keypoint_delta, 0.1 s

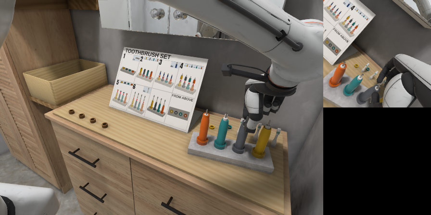R 265 310 461, 1 100 6, 33 -6 94, 16, tips 24 40 154, 25 92 157, 9 62 101, -14 58 89, -31 57 80. Camera 455, 1 49 87, 100 -2 0

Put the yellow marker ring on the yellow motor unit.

R500496500502500505499500497t500500500i500500500m499500504r500500502l501500502
